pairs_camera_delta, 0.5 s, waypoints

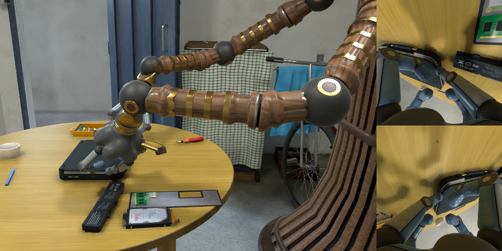R -234 43 1240, -34 93 -17, -52 -33 -79, 15, tips 0 -1 179, 34 0 132, 0 34 132, -34 0 132. L -225 125 981, -37 67 64, 57 71 -41, 15, tips 0 1 179, 35 0 132, 0 -34 132, -34 0 132. Camera 463, 2 -95 -30

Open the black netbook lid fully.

R: position x=+1 y=+4 z=-9 rotation rx=-0.1 ry=-0.2 rz=-0.3 grip=-2 thumb thumb_x=+0 thumb_y=+1 thumb_z=-1 index index_x=+0 index_y=+0 index_z=+0 middle middle_x=+0 middle_y=+0 middle_z=+0 ring ring_x=+0 ring_y=+0 ring_z=+0 | L: position x=+0 y=-2 z=+10 rotation rx=+0.3 ry=+0.3 rz=-0.2 grip=-1 thumb thumb_x=+0 thumb_y=-2 thumb_z=-2 index index_x=+0 index_y=+0 index_z=+0 middle middle_x=+0 middle_y=+0 middle_z=+0 ring ring_x=+0 ring_y=+0 ring_z=+0
